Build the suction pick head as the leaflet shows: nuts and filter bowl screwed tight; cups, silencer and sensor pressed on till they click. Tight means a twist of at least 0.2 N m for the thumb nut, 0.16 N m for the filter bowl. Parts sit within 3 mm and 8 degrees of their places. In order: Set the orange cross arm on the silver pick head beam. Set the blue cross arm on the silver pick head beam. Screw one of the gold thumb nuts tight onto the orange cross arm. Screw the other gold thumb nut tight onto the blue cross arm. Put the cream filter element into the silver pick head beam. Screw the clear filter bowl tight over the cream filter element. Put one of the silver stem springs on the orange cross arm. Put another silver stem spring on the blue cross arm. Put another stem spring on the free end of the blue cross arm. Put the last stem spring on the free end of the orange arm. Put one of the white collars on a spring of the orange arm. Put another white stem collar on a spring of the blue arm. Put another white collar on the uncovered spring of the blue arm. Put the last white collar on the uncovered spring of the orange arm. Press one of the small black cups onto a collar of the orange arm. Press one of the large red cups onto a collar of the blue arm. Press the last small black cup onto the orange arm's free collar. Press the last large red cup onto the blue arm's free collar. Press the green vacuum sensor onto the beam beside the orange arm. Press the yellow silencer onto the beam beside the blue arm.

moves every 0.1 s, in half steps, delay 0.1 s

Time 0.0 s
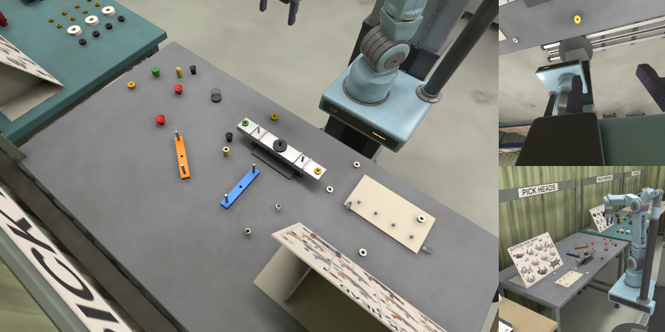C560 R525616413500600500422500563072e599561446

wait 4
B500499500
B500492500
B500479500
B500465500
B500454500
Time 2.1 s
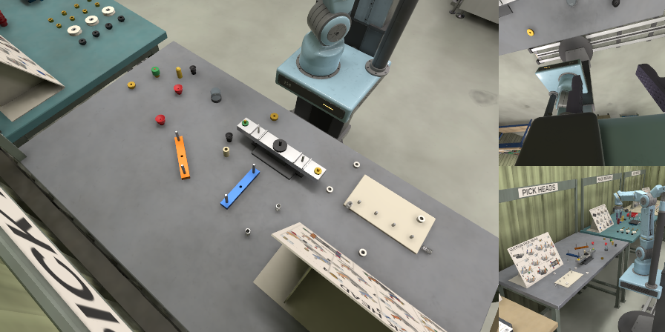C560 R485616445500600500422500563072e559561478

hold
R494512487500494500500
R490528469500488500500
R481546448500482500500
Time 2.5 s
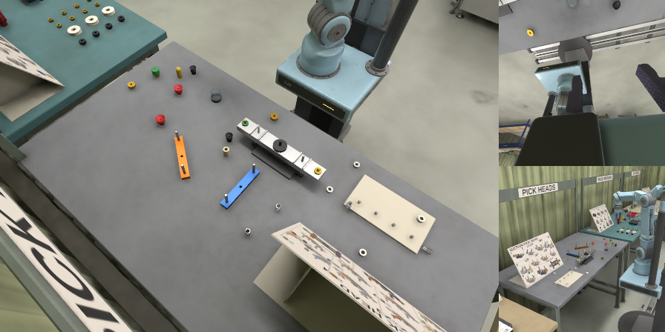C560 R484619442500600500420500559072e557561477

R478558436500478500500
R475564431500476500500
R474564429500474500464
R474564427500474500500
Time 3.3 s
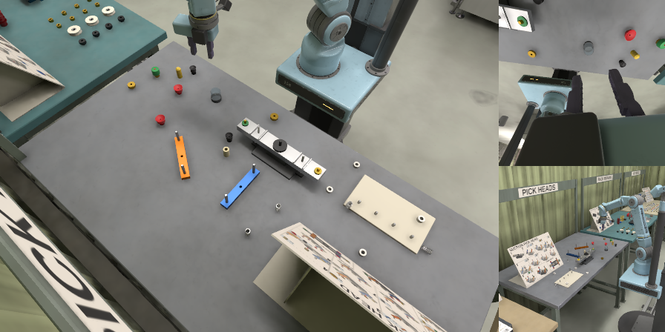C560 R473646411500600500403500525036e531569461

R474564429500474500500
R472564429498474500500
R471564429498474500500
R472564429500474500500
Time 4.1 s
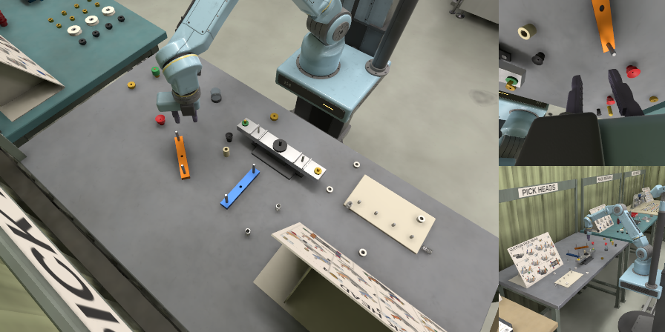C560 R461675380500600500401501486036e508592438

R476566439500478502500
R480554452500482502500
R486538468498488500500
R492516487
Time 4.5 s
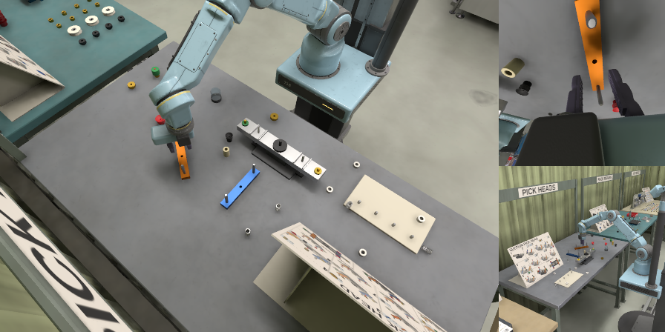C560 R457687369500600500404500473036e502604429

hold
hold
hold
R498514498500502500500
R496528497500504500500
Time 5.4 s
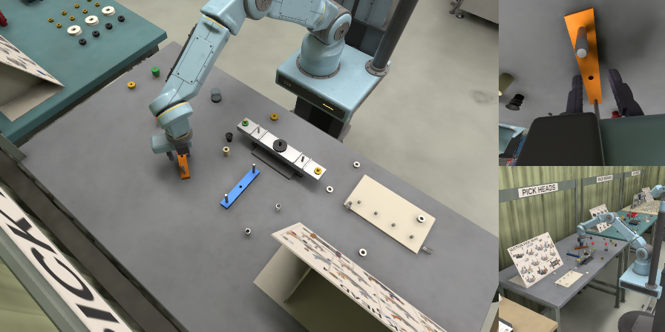C560 R456693368500600500403500475036e500608427

hold
R500500498498500500464
hold
R500500500500500500500
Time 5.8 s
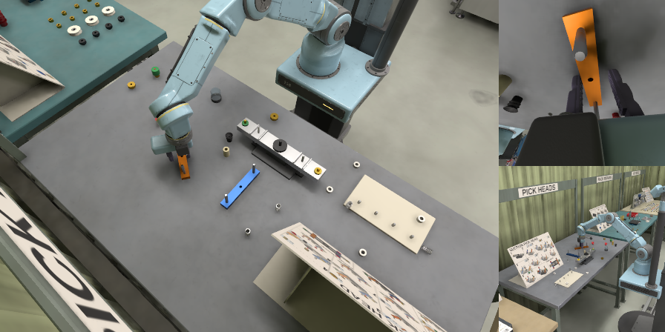C560 R456693368500600500403500475036e500608427

hold
hold
hold
hold
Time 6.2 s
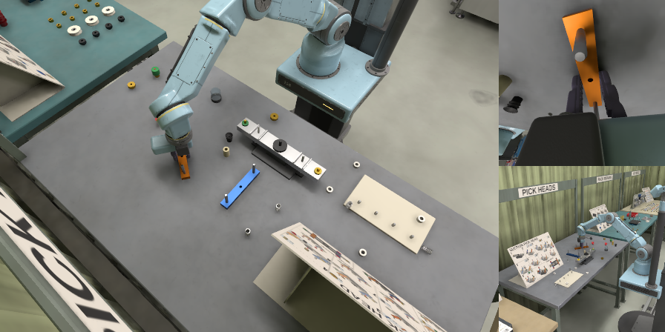C560 R456693368500600500403500475023e500608427

hold
hold
hold
hold
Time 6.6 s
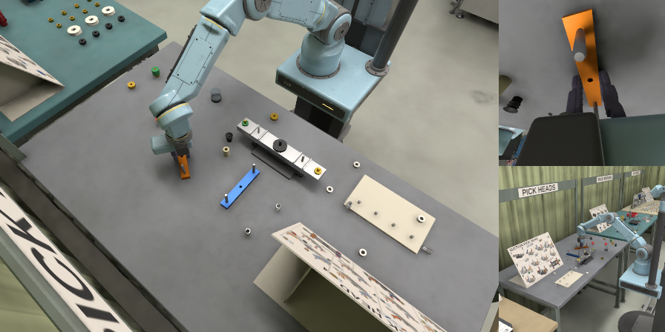C560 R456693368500600500403500475023e500608427

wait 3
R506480501500502500500
R516460502500508500500
R543448506500520500500
R570448511500532500500
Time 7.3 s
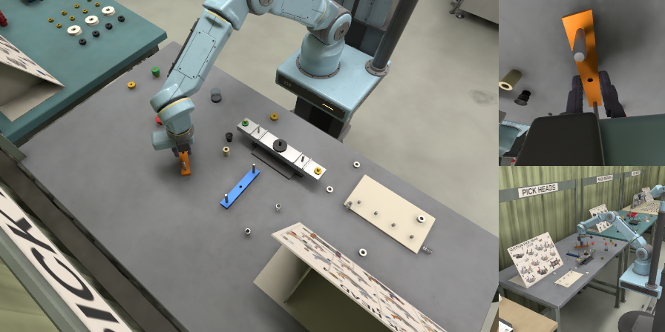C560 R460686369500600500402500482023e504602429

R585448515500540500500
R589450517502544500500
R589454517502544500500
R591454516500544500500
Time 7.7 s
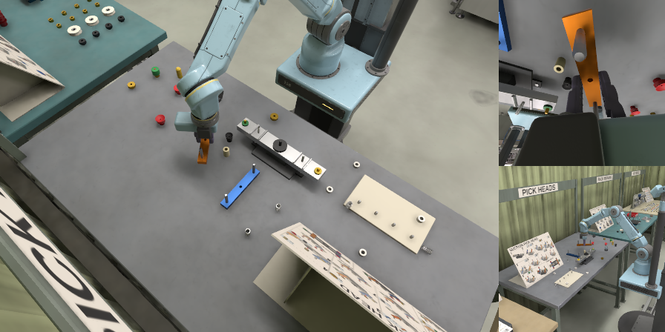C560 R479676372500600500401500514023e518587433

R589458517500544500500
R593462516502546500500
R593476516502546500500
R591490516500544500500
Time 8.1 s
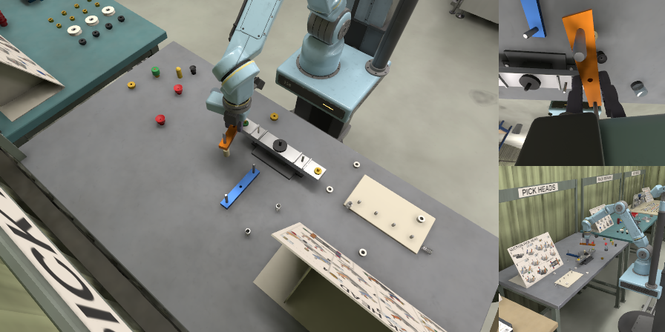C560 R499668376500600500412500547023e534577438

R570504513500534500500
R545510508502522500500
R523508505502512498500
R506502501
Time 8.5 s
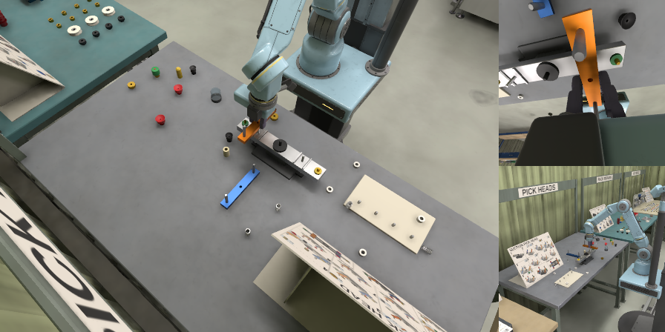C560 R511670378500600500422500563023e540574439

hold
hold
R502508500
R502514502
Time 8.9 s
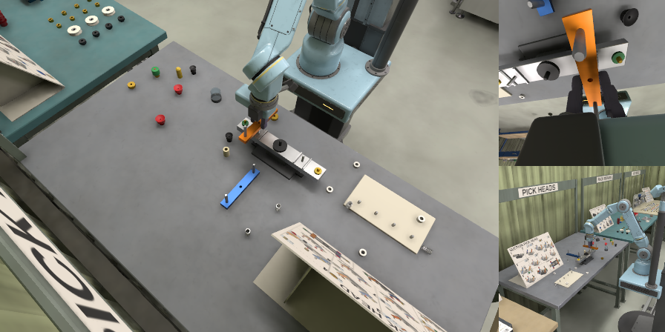C560 R511670378500600500422500563023e540574439

R500514500
R500514500
R500522500
R500528500
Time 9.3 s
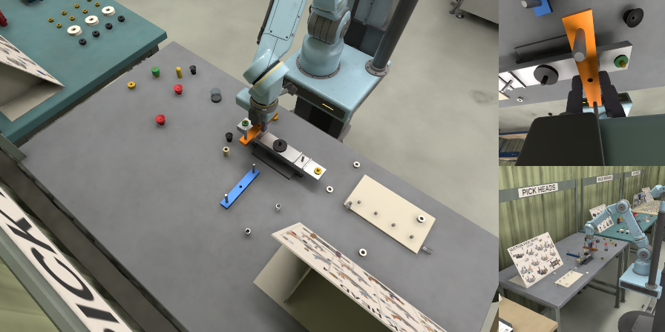C560 R511674378500600500422500563023e539575437

R500524500
R500518500
R500510500
hold
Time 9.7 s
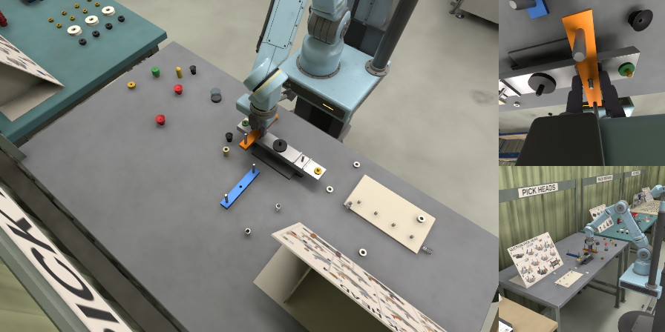C560 R511679378500600500422500563023e538577435

hold
R502502500500500500511
R504502497
hold
hold
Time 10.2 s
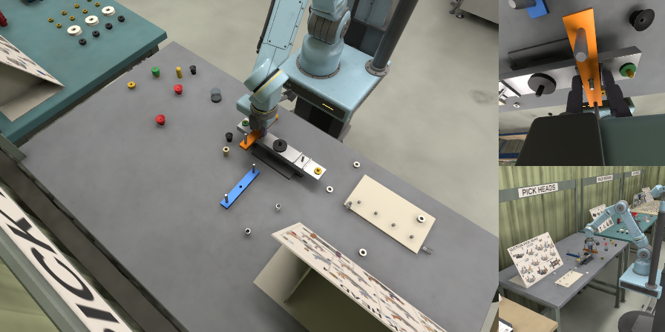C560 R511679378500600500422500563034e538577435

hold
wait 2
R497478494
R496454488
R490430473
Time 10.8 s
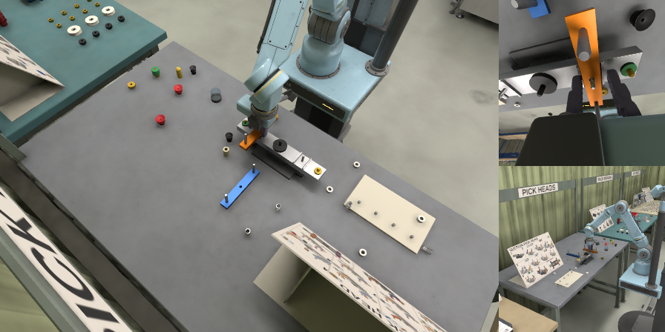C560 R511675377500600500422500563034e539576436

R486422455500500500503
R480428440
R477452432500498500500
R474496427
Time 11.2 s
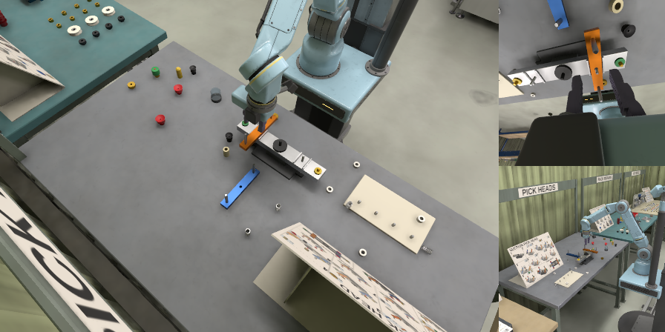C560 R508660367500600500422500563037e538578433

R474538427e464552438
R477570434500498500500
R480586442
R483592444
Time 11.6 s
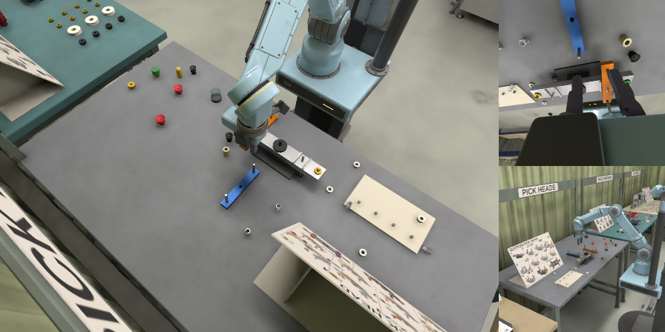C560 R502669352500600500421500561037e531590419

R483586448
R487572459
R490548473
R494524487
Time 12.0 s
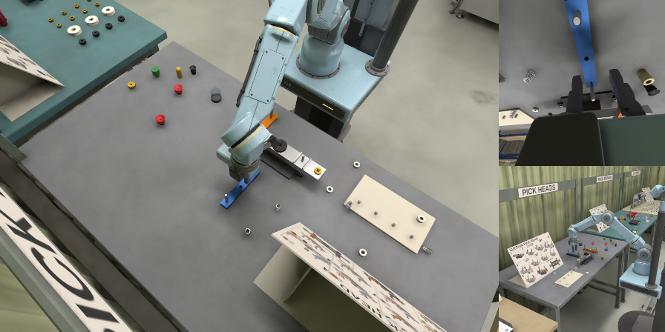C560 R499685342500600500421500561037e527602410

hold
hold
hold
R502512500
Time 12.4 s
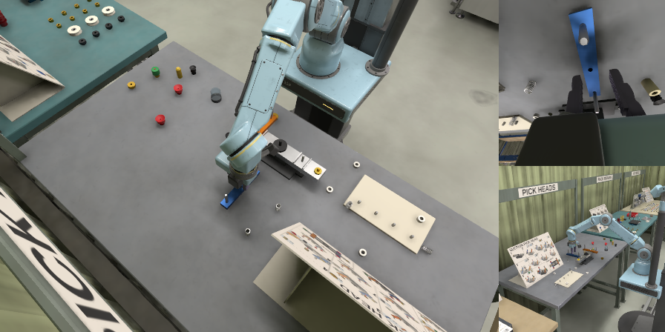C560 R499687341500600500421500561037e527603409

R504524501
R502528502
R499526504
R496516503
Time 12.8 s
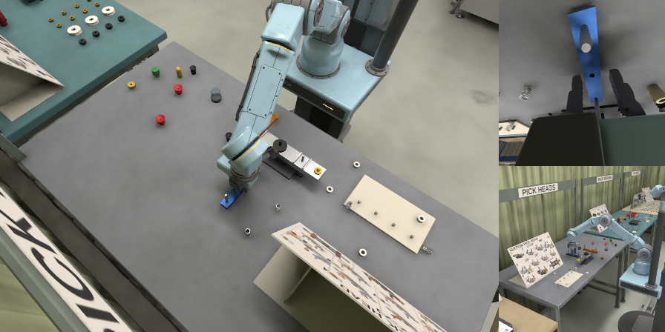C560 R499693341500600500421500561037e526605408

hold
hold
R500498500500500500463
hold
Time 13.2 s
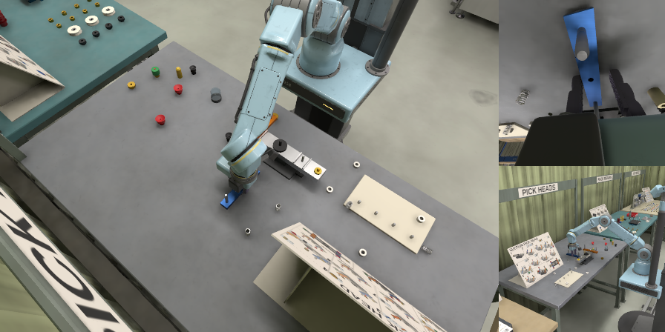C560 R499693341500600500421500562036e526605408

hold
hold
hold
hold
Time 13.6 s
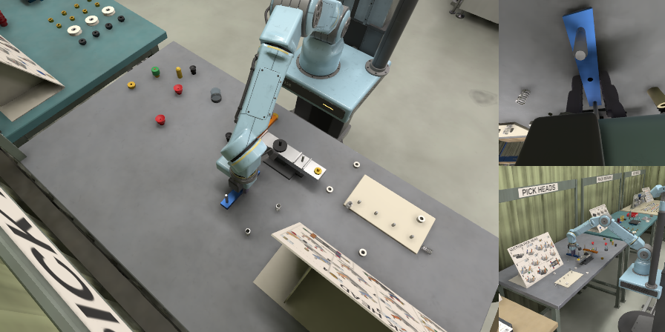C560 R499693341500600500421500562023e526605408

hold
hold
R504482501
R510462503
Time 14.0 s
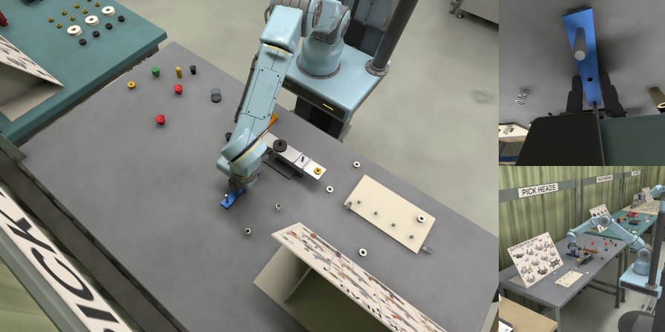C560 R499692341500600500421500562023e526604408

R525442509
R540428513
R551420518500502500500
R555424517
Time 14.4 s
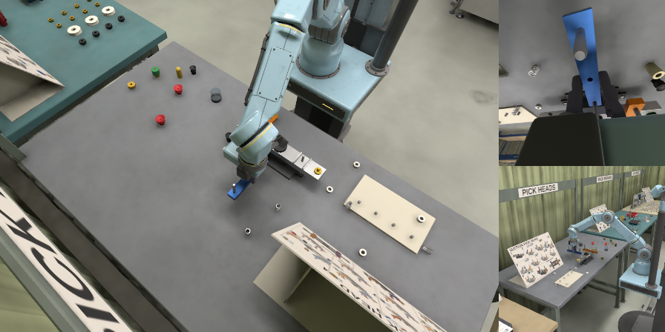C560 R507677344500600500422500562023e533594414

R557432519
R561444520
R572470523
R582498526
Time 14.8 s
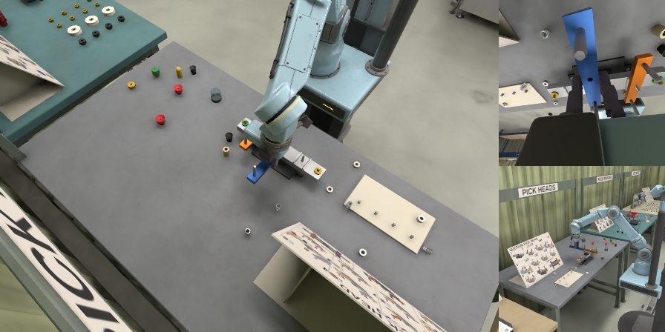C560 R521666349500600500422500562023e541585421

R587514529
R580516528500502500500
R561514520
R540510513
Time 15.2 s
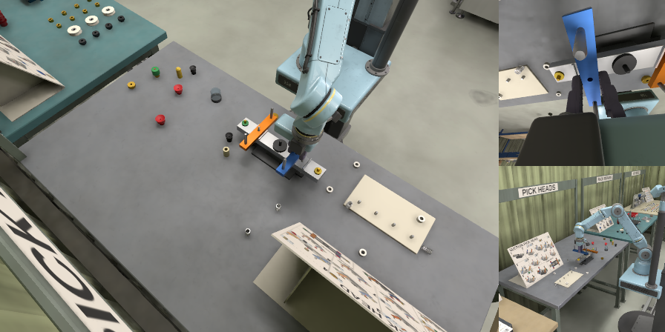C560 R537669354500600500422500563023e549580425

R521506507
hold
hold
hold
R502506500
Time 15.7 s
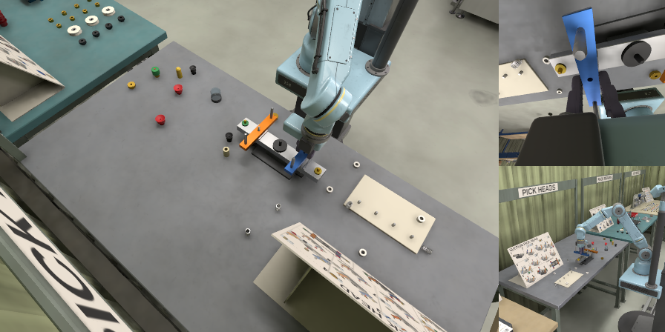C560 R540670355500600500422500563023e550579425

R502512500
R502514500
R500514500
R500520500
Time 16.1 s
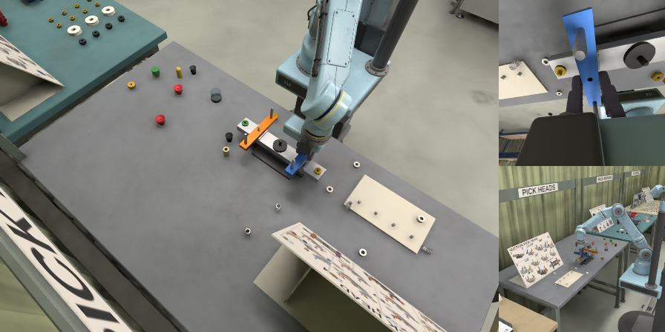C560 R540673355500600500422500563023e550580424

R500526500
R500524500
R500518502
hold
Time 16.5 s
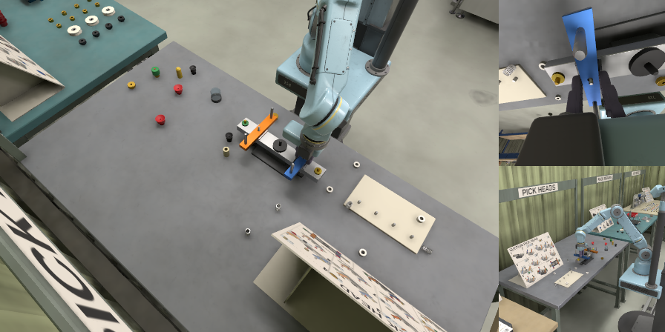C560 R540678355500600500422500563023e549582422

R500502500
hold
hold
R502502498500500500511
R504502497
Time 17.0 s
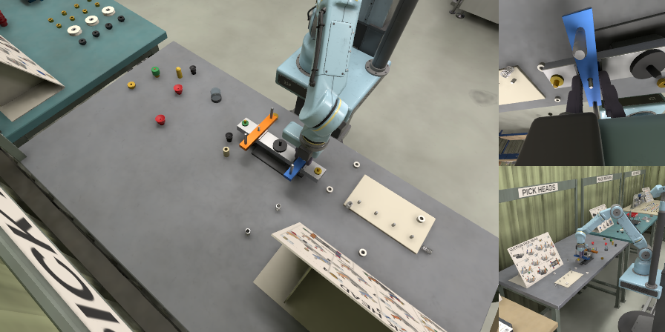C560 R540678355500600500422500563025e549582422

hold
hold
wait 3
R500478500
R498458500
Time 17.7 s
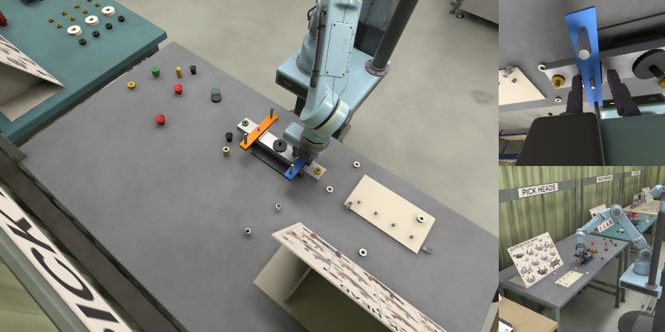C560 R541678355500600500422500563034e550581422

R485448508500496500500
R468452518500494500500
R444470536500490500500
R424494548502486500500
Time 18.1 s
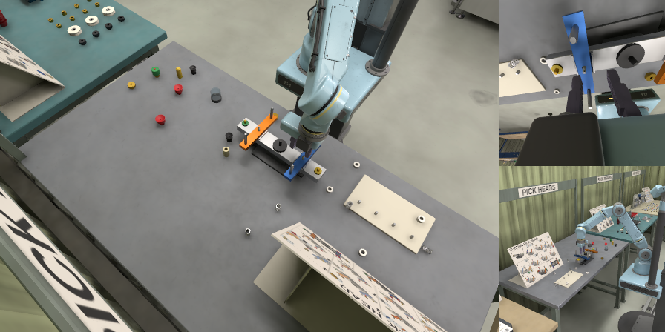C560 R536668358500600499420500560034e548577429

R412504554502484500500
R411506556500484500500
R411504558500482500500
R413506556500482500504
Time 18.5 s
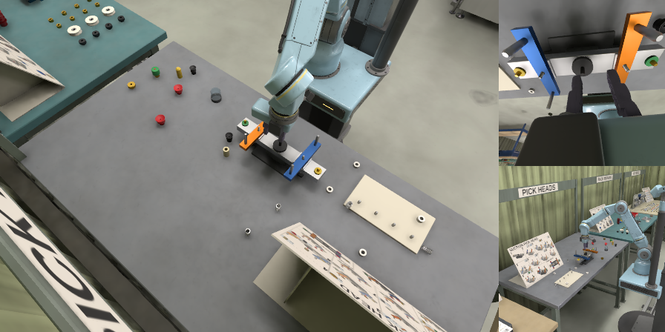C560 R517668370500600500413500550034e540576436

R411508556500484500500
R409510556500484500500
R411514556500484500500
R411518556500484500500
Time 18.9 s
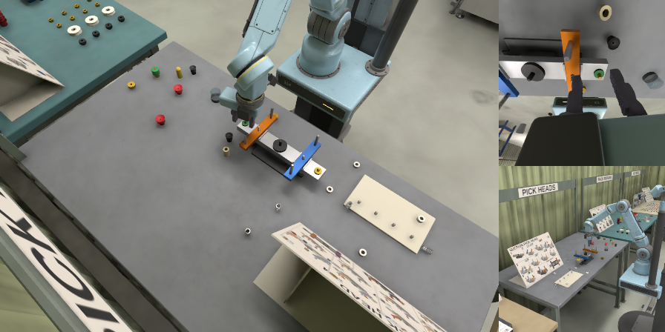C560 R497670382500600500408500538038e531576441

R413518556500484500500
R412516554500484500500
R415518556500484500500
R413518556500484502500
